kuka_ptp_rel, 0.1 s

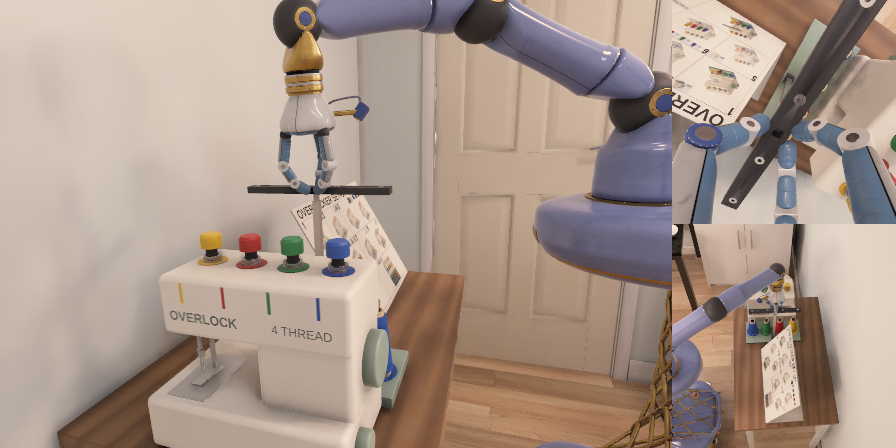R joints -12 56 38 52 -34 84 -47, 596 262 320, -2 -9 -100, 2 100 -9, 19, tips 0 -23 147, 11 10 144, -11 10 144. Torso joints 593. Base. Camera 326 901 414, 33 -91 -23, -94 -33 -4

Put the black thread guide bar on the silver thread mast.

PTP_REL {A1 0.00, A2 0.08, A3 -0.05, A4 0.24, A5 -0.02, A6 -0.30, A7 0.11}
GRIP(4.9)
